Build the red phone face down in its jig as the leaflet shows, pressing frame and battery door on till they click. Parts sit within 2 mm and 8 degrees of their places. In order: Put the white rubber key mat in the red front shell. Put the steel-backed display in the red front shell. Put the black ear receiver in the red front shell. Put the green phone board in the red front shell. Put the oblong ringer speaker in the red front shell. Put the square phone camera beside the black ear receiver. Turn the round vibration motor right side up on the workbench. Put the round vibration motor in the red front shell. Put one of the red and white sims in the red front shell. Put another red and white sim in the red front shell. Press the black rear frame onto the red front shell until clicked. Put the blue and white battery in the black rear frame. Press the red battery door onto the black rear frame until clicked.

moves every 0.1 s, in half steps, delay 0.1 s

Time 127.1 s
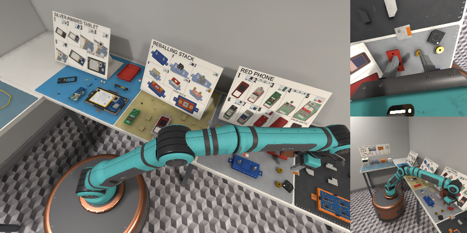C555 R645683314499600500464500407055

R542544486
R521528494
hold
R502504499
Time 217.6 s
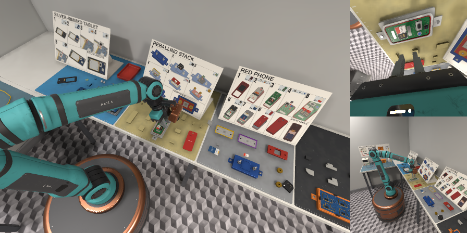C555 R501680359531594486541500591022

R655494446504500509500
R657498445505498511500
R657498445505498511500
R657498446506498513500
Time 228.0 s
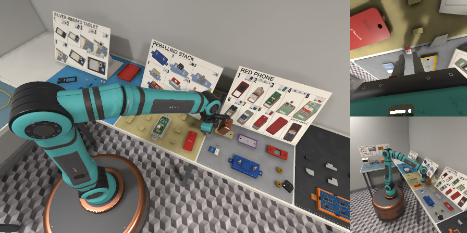C555 R554694356527596488541500591022

hold
hold
hold
hold
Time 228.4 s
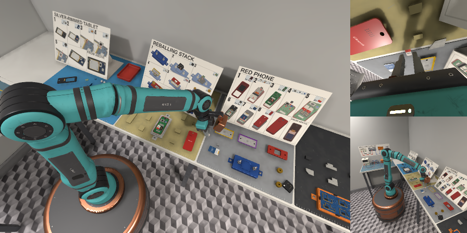C555 R552694357534593485541500591022

R497504499
R498510501
R500514500
R500512500
R500508500
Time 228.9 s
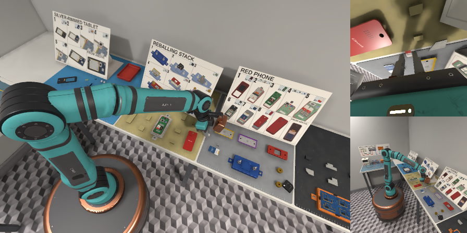C555 R552695357534593485541500591022

R497506499
hold
R497500499
hold
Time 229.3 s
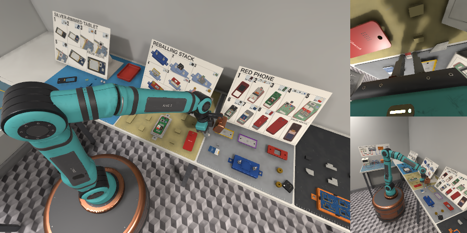C555 R553697357534593485541500591022

R497498499500500500489
hold
hold
hold
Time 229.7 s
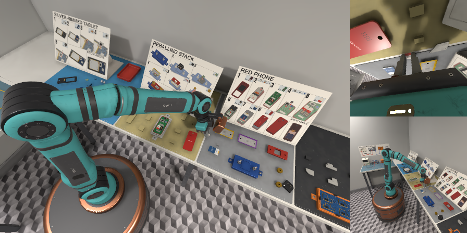C555 R553697357534593485541500591014

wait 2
R498494501
R496486502
R495476502
R490466502
R477458502502494499500
R460454503502484499500
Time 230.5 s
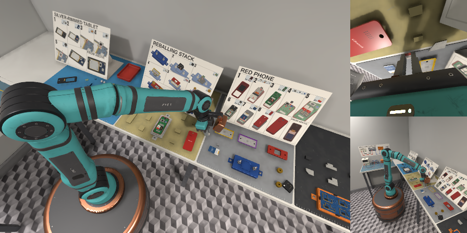C555 R552694357534593485541500591014

R432460504500462500500
R410468507500442500500
R393480509500422500500
R387486511502410499500
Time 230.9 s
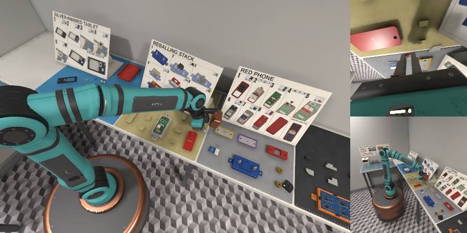C555 R544688358536593490526500597014

R386492511502402500500
R388496513502398500500
R390498512502396500500
R387498513502396500500
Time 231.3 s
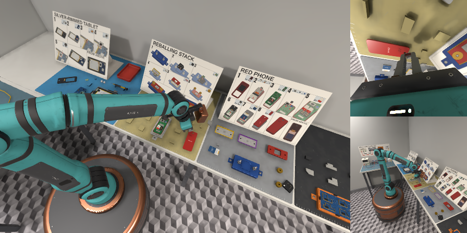C555 R526687360536593509475500597014

R383498510503398499500
R380498511503402499500
R381500508502414501500
R390502506501428501500
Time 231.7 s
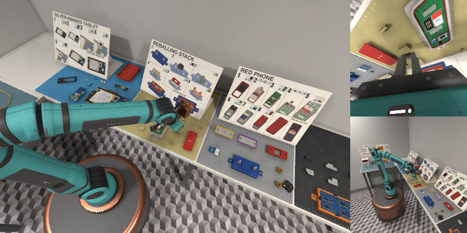C555 R508687361526593527428500569014

R411506505501450502500
R434510503501470502500
R460508501
hold
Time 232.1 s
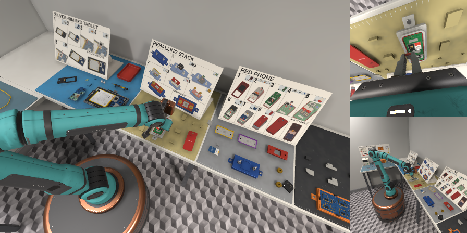C555 R493688362516593534410500543014

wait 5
R499498498
hold
hold
R498506496
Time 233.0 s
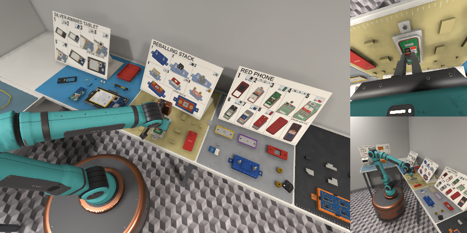C555 R491689362515593534409500541014

R498512496
R498516496
R498514496
R498510496
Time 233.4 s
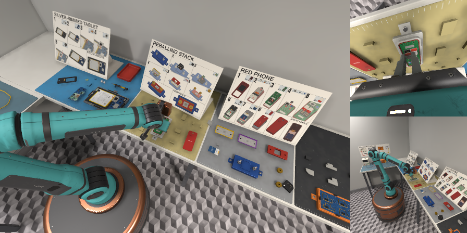C555 R491691362515593534409500541014

hold
hold
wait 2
R500496500
R500492500
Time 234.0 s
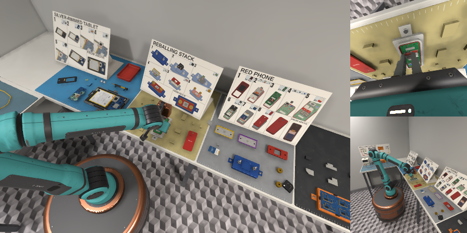C555 R491692362515593534409500541014

R500494500
R500498500
R499502498
hold
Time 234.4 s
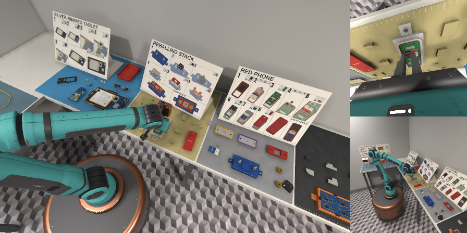C555 R491692362515593534409500541014

hold
hold
R497498499499500498510
R497498499499500498504
